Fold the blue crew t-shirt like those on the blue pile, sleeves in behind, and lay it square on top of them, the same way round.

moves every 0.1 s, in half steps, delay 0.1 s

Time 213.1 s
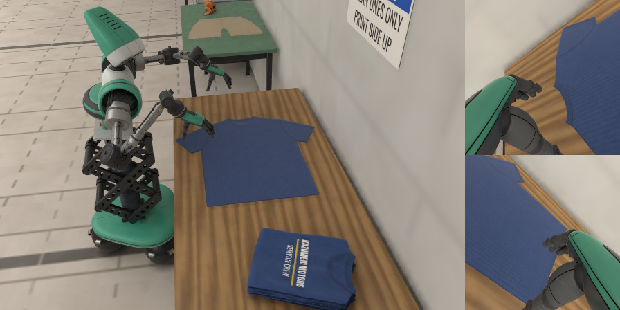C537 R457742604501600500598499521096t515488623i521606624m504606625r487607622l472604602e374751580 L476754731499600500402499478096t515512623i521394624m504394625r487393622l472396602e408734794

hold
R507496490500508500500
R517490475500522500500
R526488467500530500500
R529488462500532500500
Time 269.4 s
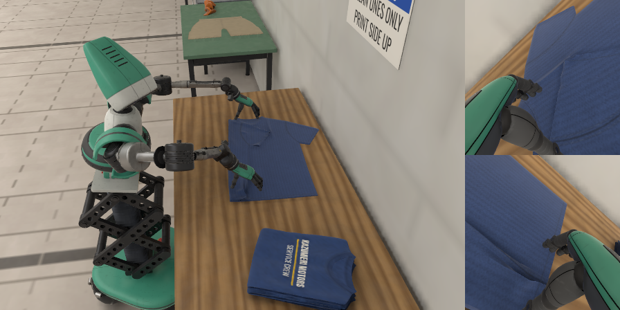C537 R507797583498600500600502504096t515488623i521605625m503606625r487607622l472604602e451704514 L510796722499600500400499495096t515512623i521394624m504394625r487393621l472395602e403744725

R497524505 L478536524
R499522502500502500500 L489530512500502500500
R500520500 L497524505
R498514499 L500514500
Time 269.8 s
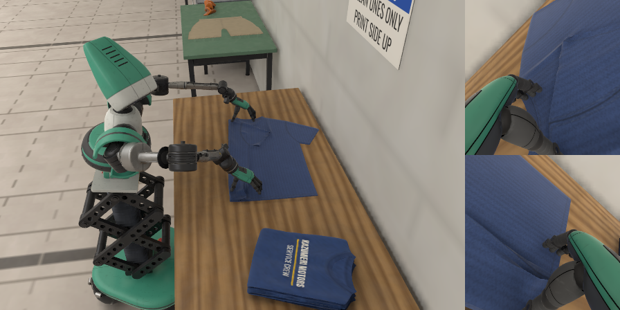C537 R506802584498600500600502502096t515488623i521605625m503606625r487607622l472604602e453707517 L506803727499600499400499498096t515512623i521394624m504394625r487393621l472395602e399745726

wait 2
L498500499
hold
R500500500
R500502500 L500500500
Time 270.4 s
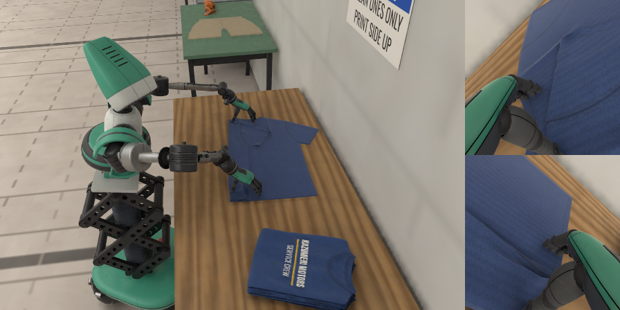C537 R506803584498600500600502502096t515488623i521605625m503606625r487607622l472604602e454708517 L506804727499600500400499498096t515512623i521394624m504394625r487393621l472395602e399745726

L500502500
R500502500 L500504500
R500504500
R500504500 L498504499
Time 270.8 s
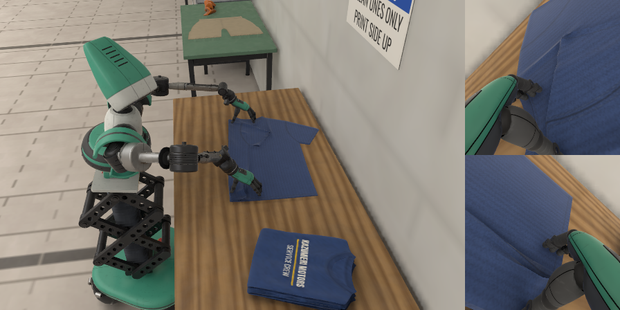C537 R506804584498600500600502502096t515488623i521605625m503606625r487607622l472604602e454708517 L507805727499600500400499498096t515512623i521394624m504394625r487393621l472395602e399745726

R500504500 L498504499
L500504500
R498504499
Rt501499500m501501500 L500502500
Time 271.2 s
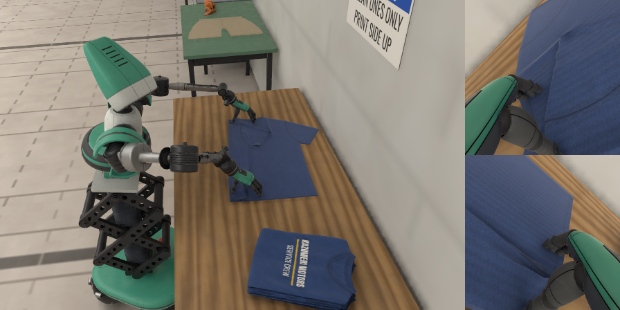C537 R506805584498600500600502502096t515488623i521605625m503606625r487607622l472604602e454708517 L506806727499600500400499498096t515512623i521394624m504394625r487393621l472395602e399746726

L497504501
R496502499 L494504498
R493502500 L491504499
R490504500500498500500 L486504500500498500500
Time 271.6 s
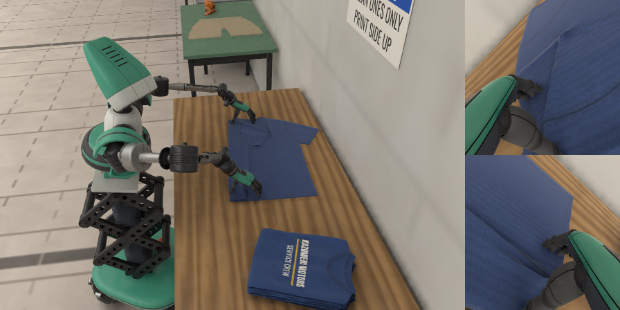C537 R506805584499600500600501502096t515487623i521605625m504607625r487607622l472604602e454708517 L506806727499600500400499498096t515512623i521394624m504393625r487393621l472395602e399746726

R487502501 L480502501
R484502499 L476502500
R482502497501498503500m500498501 L474504499
R481502499m500497501 L471502499500498500500
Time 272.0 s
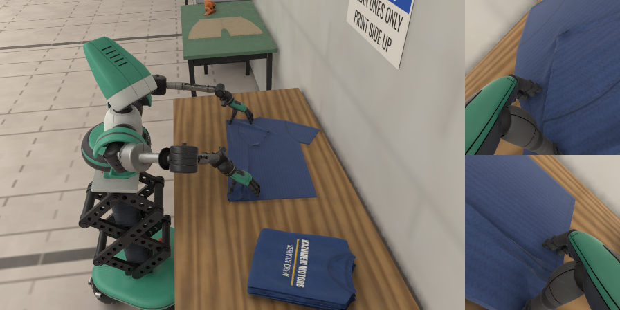C537 R504805584499600500600501503096t516487623i521605624m504608625r487607622l472604602e454708516 L502806727499600500400499497096t515512623i521394624m504393625r487393621l472395602e395744727

R478502500500498500500 L470502498m500501501
R478502500500496500500m500495501 L468504497500498500500t499501499m500502501
R478502500 L467504499t499502499
R477502498501498503500m500495501 L464504499499496502500t499503498
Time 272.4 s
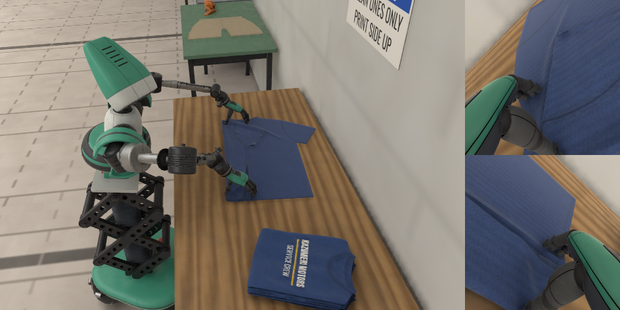C537 R500805584499600500600501505096t516487623i521605624m504609625r487607622l472604602e453708515 L496806727499600500400499495096t515512623i521394624m504393625r487393621l472395602e390741729

R477502498501498503500 L464504499t500504498
R474502499m499495501 L462504498t500503498m499502500
R474504499499498502500 L462504498500498500500
R474504499499496502500 L462504498m500503500
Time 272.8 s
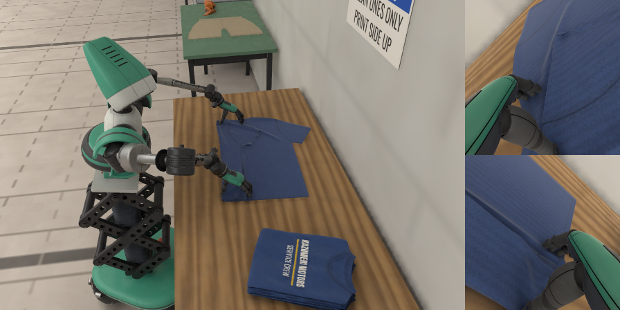C537 R495805583499600500600501506096t516487623i521605624m504607625r487607622l472604602e452708513 L489806726499600499400499493096t515516620i521394624m504392625r487393621l472395602e383737731

R474502499 L462504498501498503500
R474502499501498503500 L462502498501498503500m500503501
R477504498501498503500m501496501 L463502497499496502500t500501500m500503501
R477502498501498503500 L465504498m500504501
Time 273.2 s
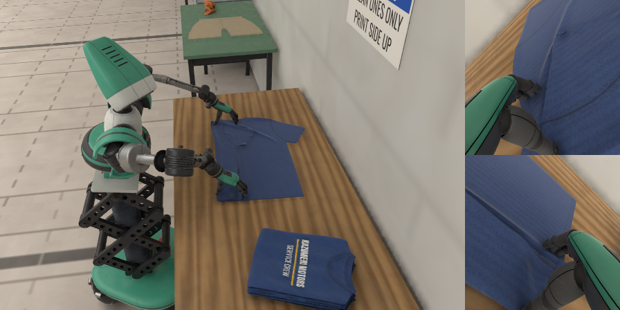C537 R490805583499600500600501508096t516487623i521605624m503606625r487607622l472604602e451708512 L481807726499600500400499492096t515516620i521394624m504393625r487393621l472395602e377731731

R477502498501496503500 L467504499
R478502500 L467504499501498503500
R480504501 L468504497
R481502499501498503500 L470504498499498502500
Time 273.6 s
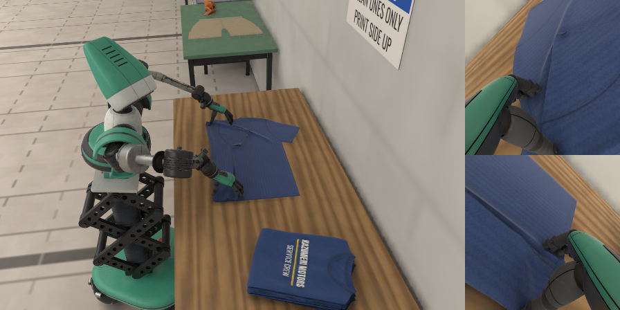C537 R485805583499600500599501511096t516487623i521605624m504606625r487607622l472604602e450708510 L474806726500600500401500490096t514517620i521394624m504393625r487393621l472395602e373725731

R482502497 L473504501
R484504499 L477504498
R488504499499498502500m500496500 L481504499501498503500
R488502499 L486504500
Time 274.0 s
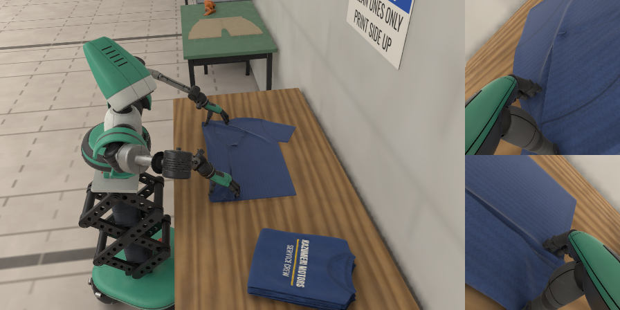C537 R482805583499600500599501511096t516487623i521605624m504606625r487607622l472604602e449708509 L469806725500600500401500489096t514517620i521394624m504393625r487393621l472395602e369721731

L488504499m500504501
R496502499
Lt501500500
Rm500498501 L497504501
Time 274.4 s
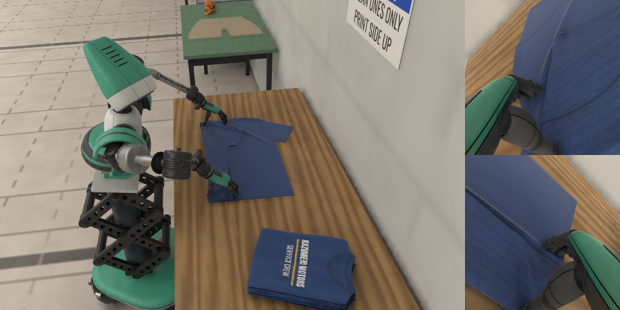C537 R480805583499600500599501512096t516487623i521605624m504605625r487607622l472604602e449708509 L467806725500600500401500488096t514517620i521394624m504393625r487393621l472395602e368719730

hold
Rm499499501 L497502501
R500490500500500500500 L498492499
R502478501501500498500 L501478498m500503501
R504462501m500501500 L508458496t500498502m500501501
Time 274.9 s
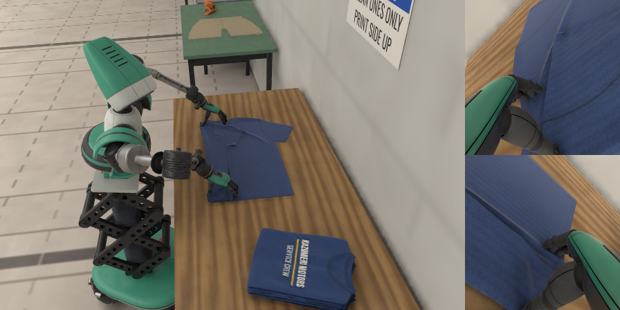C537 R480804582499600500599501512096t516487623i521605624m504605626r487607622l472604602e449708509 L466806725499600500401499488096t515517620i521394624m504396626r487393621l472395602e368719730

R506450499t499503501i500497501m501499500r500497500l500499501 L516444494t500492504i500506501m500502500r500503500l500502501
R511448498t499508502i500491501m501493500r500492500l500495503 L532438488t500486503i500511501m500507499r500509500l500506503
R518450498t500511501i500488500m500489499r500488500l500492504 L549438483t500486502i500514501m500509499r500513500l500508504
R527454499t500512501i500489500m500490500r500489500l500490504 L566444478t500490500i500512500m500511499r500512500
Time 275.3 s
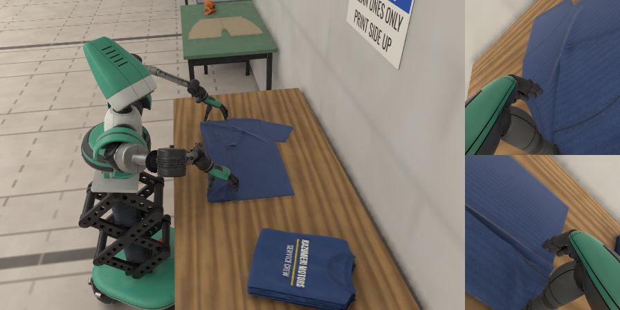C537 R482795582500600500599500512096t515490624i521601626m504602626r487603622l472602603e445703506 L470795724499600500401499488093t515509624i521401625m504400626r487397621l472398604e368718730

R530460499t500511500i500490500m500489500r500489500l501491504 L576452475t500490500i500512500m500512500r500513500l500504502
R532468500t500511500i500488500m500488500r500488500l500493503 L587460473t500488500i500511500m500512500r500513500l501507503
R534472500t500510500i500489500m500488500r500488500l500490502 L593466472t500487500i500512500m500512500r500512500l501512503
R536476498t500510500i500490500m500488500r500488500l500487501 L598474471t500489500i500512500m500512500r500512500l500516502
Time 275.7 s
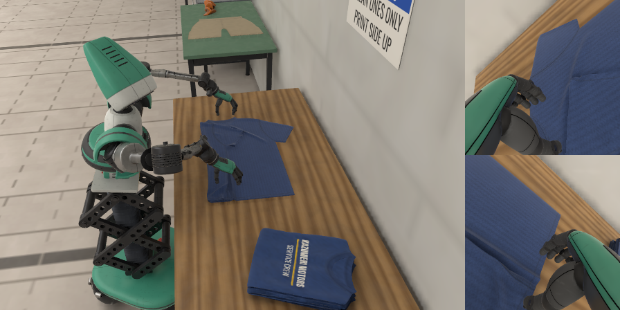C537 R488786582500600500599500512066t515505625i521585626m504587626r487587622l472591609e442699505 L486785718498600499401498488063t515494624i521417626m504414625r487414621l472406607e380731731

R536480498t500510500i500489500m500488500r500488500l500490500 L600482472501498498500t500490500i500505500m500512500r500511500l500513500e604556470
R536484498t500509500i500494500m500494500r500495500l500491499 L600488475t500491500i500505500m500505500r500505500l500510500e601538463
R534486497t500509500i500495500m500494500r500495500l500497499 L599490476t500501500i500501500r500504500l500504500
R531488497t500507499i500494499m500496499r500497500l500496500 L595494478t500493499i500508499m500503500l500504500
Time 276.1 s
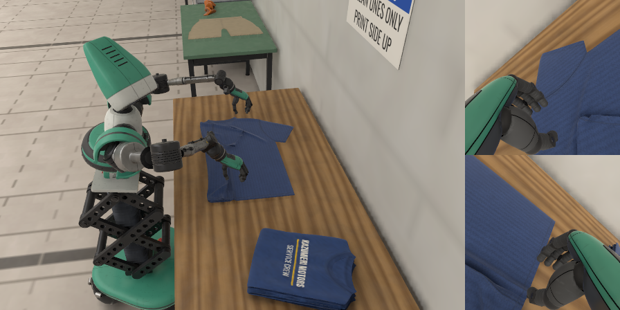C537 R496782582500600500599500512040t515517625i521572626m504573626r487574622l472577610e442697506 L508780712498600499401498487038t515480624i521427626m504428625r488427621l473423609e402743725

R528490498t500501500i500498500m500498500l500498500 L591496481501500498500t500499500i500502500m500502500l500501500
R524492497t500503499i500498499m500499499 L578498486t500496500i500502500l500502500
R518494498t500501500i500502500m500500501 L560500491t501487498i500505499m500504499l500501500
R508496498t500501500m500499500 L534500497t500499500i500499500m500501500
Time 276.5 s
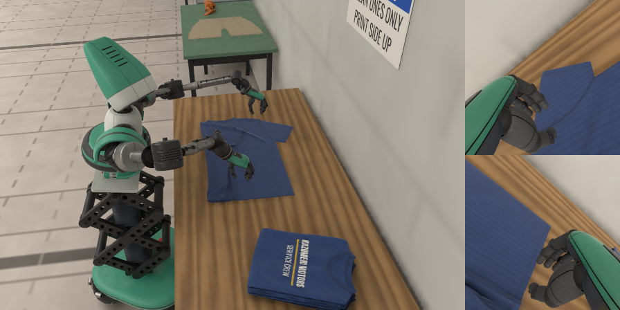C537 R502779581500600500599500512032t515523624i521569625m504570625r487571622l472573609e443696507 L527779708498600499401498488032t515478624i521431625m504430625r488429621l473427609e421746714

Rm500500501 L512500501
Rm500500499 Lt499506501
Lm500499500
R500500500
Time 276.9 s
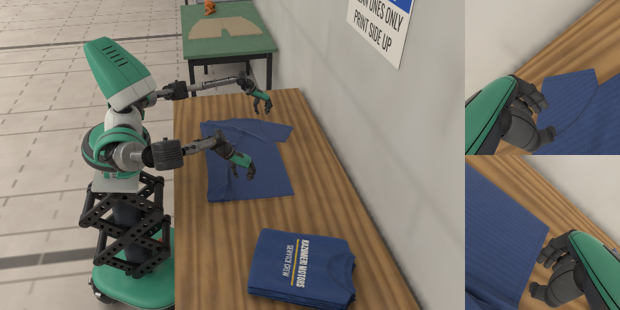C537 R503779581500600500599500512031t515524624i521570625m504570626r487571622l472573609e443696507 L532779707498600500401498488029t515476624i521431625m504431625r488429621l473428609e425745711

hold
R501500498m500500501
R502496494
R507492483501502498500
R513486470502502497500
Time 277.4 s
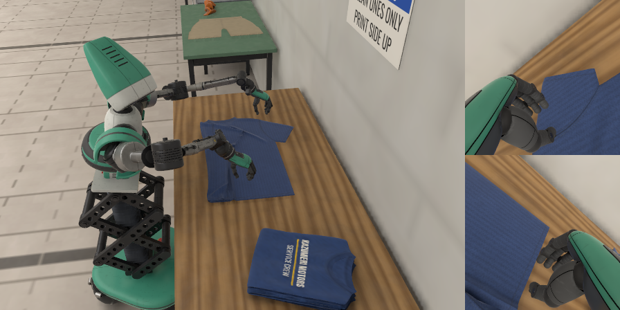C537 R504779581500600500599500512031t515524624i521570625m504570625r487571622l472573609e442696507 L532779708499600500401499488031t515476624i521431625m504430625r488429621l473428609e425745711

R517480458502502494500e474492475
R522476447502504494500e468488473
R523472438503504492500e461494465
R522470430504504491500e454502458
